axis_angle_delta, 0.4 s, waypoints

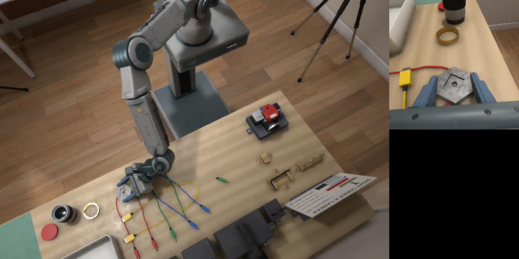R 529 -542 865, -1 -81 -59, -100 2 -1, 55. Base. Camera 820 -374 1841, -37 17 -91, 46 89 -2

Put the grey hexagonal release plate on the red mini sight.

position: 0.0 0.2 1.4; rotation: -0.02 -0.23 -0.97 0.2; gripper: 4.4
base: 0.0 0.0 0.0
